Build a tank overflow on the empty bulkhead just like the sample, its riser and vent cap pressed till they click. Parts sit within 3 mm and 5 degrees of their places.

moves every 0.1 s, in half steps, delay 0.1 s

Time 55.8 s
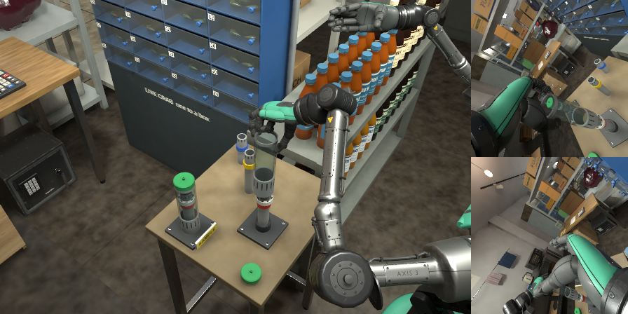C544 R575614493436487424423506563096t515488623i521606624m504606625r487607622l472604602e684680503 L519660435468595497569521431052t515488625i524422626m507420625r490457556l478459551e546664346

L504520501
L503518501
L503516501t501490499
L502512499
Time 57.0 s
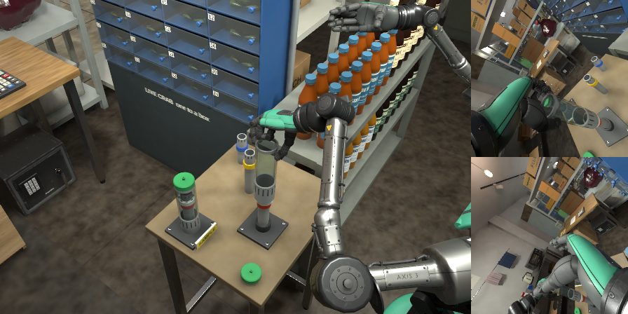C544 R575614493436487424423506563096t515488623i521606624m504606625r487607622l472604602e684680503 L519666435469595497570521431051t515488624i524422626m507420625r490457556l478459551e547666345

L499506498
L502510499
L502512499
L502512499
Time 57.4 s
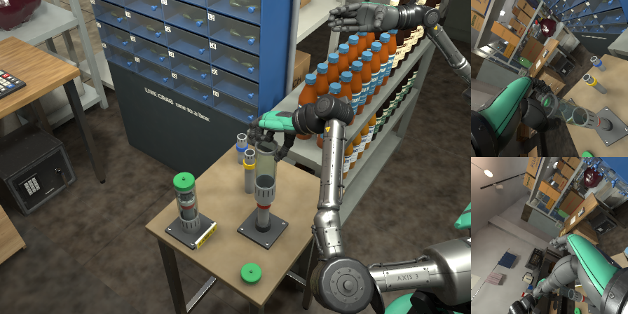C544 R575614493436487424423506563096t515488623i521606624m504606625r487607622l472604602e684680503 L519667435470595498570520431051t515488624i524422626m507420625r490457556l478459551e547667344

hold
hold
L500500500
hold
L502504499
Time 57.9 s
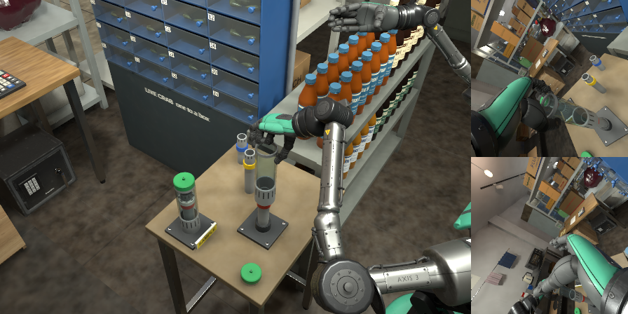C544 R575614493436487424423506563096t515488623i521606624m504606625r487607622l472604602e684680503 L519669435470595498570520431051t515488624i524422626m507420625r490457556l478459551e547668344

L502524499
L502548499
L502564499e504514475
L500566500
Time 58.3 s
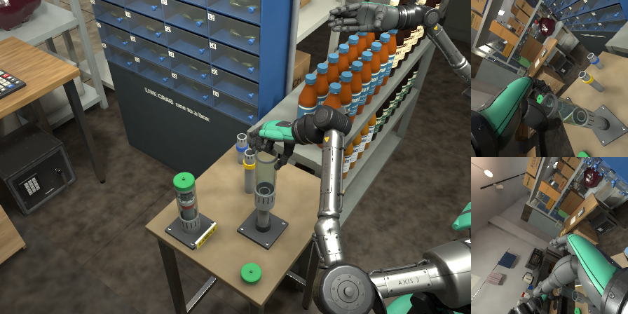C544 R575614493436487424423506563096t515488623i521606624m504606625r487607622l472604602e684680503 L519676435470595498570520431051t515488624i524422626m507420625r490457556l478459551e547669342

L500566500
L502564499
L502556499
L502544499
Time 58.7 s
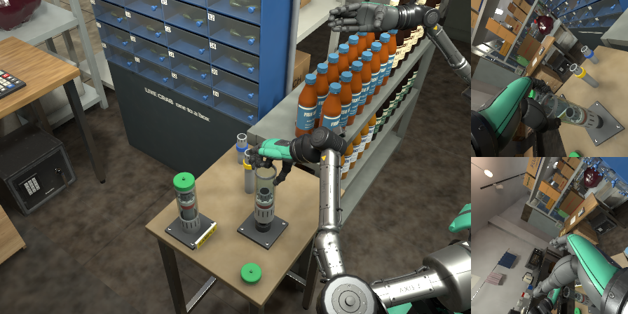C544 R575614493436487424423506563096t515488623i521606624m504606625r487607622l472604602e684680503 L519690435470595498570520432051t515488624i524422626m507420625r490457556l478459551e549673338

L502536499
L502532499
L502526499
L502522499
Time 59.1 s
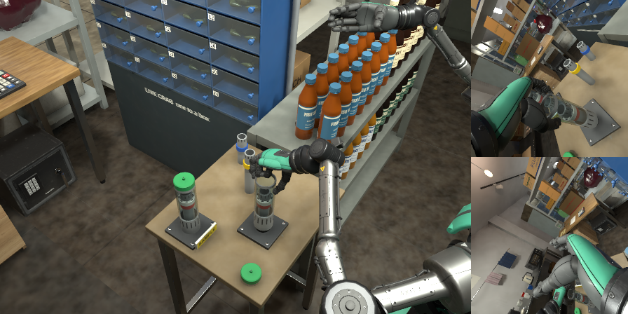C544 R575614493436487424423506563096t515488623i521606624m504606625r487607622l472604602e684680503 L519697435470595498570520432051t515488624i524422626m507420625r490457556l478459551e549675336

L500518500
L499516498
hold
Lt502491499i499505499
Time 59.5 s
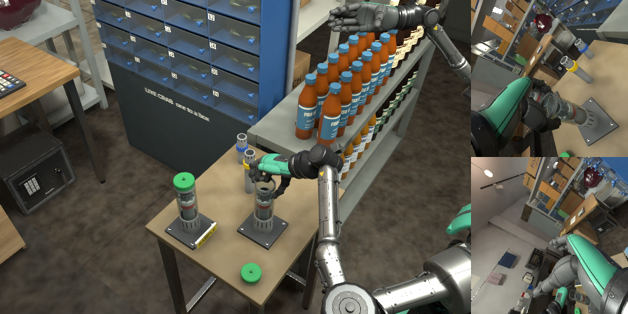C544 R575614493436487424423506563096t515488623i521606624m504606625r487607622l472604602e684680503 L519701435470595498570521432051t515488624i524422626m507420625r490457556l478459551e550676335

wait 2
L500504500t500495500i500503500m500502500
Lt499500500i500500501m500500501
Lt500501500i500499500m500499500
Lt500502500i500499500m500498500
Lt500502500i500498499m500498499
Lt500503500i500497500m500497500
